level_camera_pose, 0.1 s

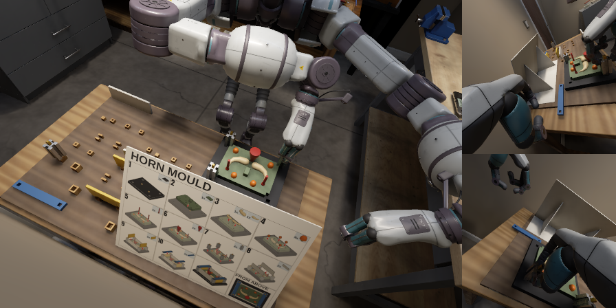R 251 584 407, -2 100 -3, -43 -3 -90, 10, tips 21 36 153, 24 76 155, 9 55 79. L 371 538 147, -13 99 0, 99 13 10, 8, tips 24 -38 133, 26 -79 135, 9 -54 93. Base. Camera 1494, 11 82 56, 99 -13 0
R563646352498600497457497410010t500500500i500500500m500500500 L593635287487599500599513510008t500500500i500500500m500500500 B500500500

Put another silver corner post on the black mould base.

R563647352498600497457496410000t501514496i502487496m500499501 Lt500501500
